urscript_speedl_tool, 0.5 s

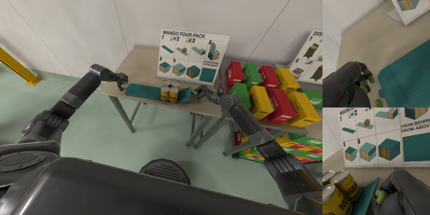R 181 512 446, -79 59 16, 20 1 98, 0, tips 21 44 80, 17 47 124, 6 44 74, -10 40 66, -22 39 60. L -253 538 541, 9 100 -2, -21 0 -98, 22, tips 17 -21 106, 17 -72 108, 7 -43 75, -10 -40 66, -21 -39 60. Base. Head 12 54. Camera 556, -1 83 56, 100 1 0

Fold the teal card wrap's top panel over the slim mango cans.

speedl(in_tool([0.058, 0.000, 0.056, 0.00, 0.55, 0.01]), a=5) # right
rq_move(255) # right
set_thumb([0.000, 0.000, 0.000]) # right
set_index([-0.001, 0.002, 0.001]) # right
set_middle([0.000, 0.000, 0.000]) # right
set_ring([0.000, 0.000, 0.000]) # right
set_little([0.000, 0.000, 0.000]) # right
speedl(in_tool([0.000, 0.000, 0.000, 0.00, 0.00, 0.00]), a=5) # left
rq_move(197) # left
set_thumb([0.000, 0.000, 0.000]) # left
set_index([0.000, 0.000, 0.000]) # left
set_middle([0.000, 0.000, 0.000]) # left
set_ring([0.000, 0.000, 0.000]) # left
set_little([0.000, 0.000, 0.000]) # left
set_base([0.000, 0.000, 0.000])
set_head([0.00, 0.00])
